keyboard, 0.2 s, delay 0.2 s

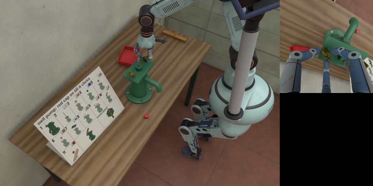R 30 924 930, 0 100 0, -62 0 -79, 36, tips 0 -28 145, 22 13 145, -22 13 145. Base. Camera 1897, 0 80 60, 100 0 0

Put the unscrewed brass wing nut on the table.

> x6 thumb 0 3 1 index -2 0 1 middle 3 -1 1
